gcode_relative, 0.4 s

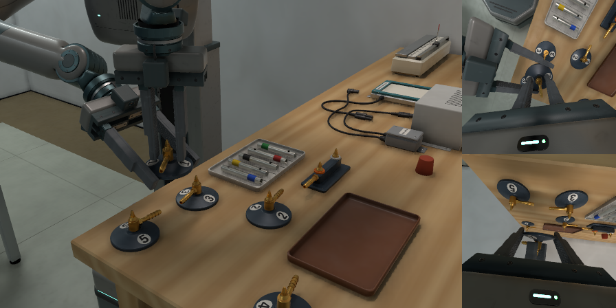R 509 455 100, 15 85 -50, -98 17 0, 79. L 508 450 130, 0 -2 -100, -44 90 -2, 32. Camera 1003 866 446, -76 -46 -45, -51 86 -1

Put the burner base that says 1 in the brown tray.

T1 G91 G1 X0.0 Y0.0 Z0.0 A0.0 B0.0 C0.0 S69.2
T2 G91 G1 X0.0 Y-0.1 Z0.0 A0.3 B-0.2 C0.0 S0.0
